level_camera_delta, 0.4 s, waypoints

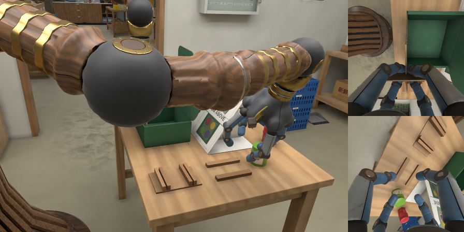R 221 375 643, -21 94 28, -7 -30 95, 75, tips 0 -47 179, 47 0 179, 0 47 179, -47 0 179. L -97 335 838, 1 100 -1, 44 0 90, 6, tips 0 13 179, 13 0 178, 0 -13 178, -13 0 178. Base. Camera 505, 2 42 91, 100 -4 0

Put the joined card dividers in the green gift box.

R585492562472477474499t500501500i500500500m500500500r501500500 L481503559501500501494t500491494i487502492m500513492r514500492 B500500500
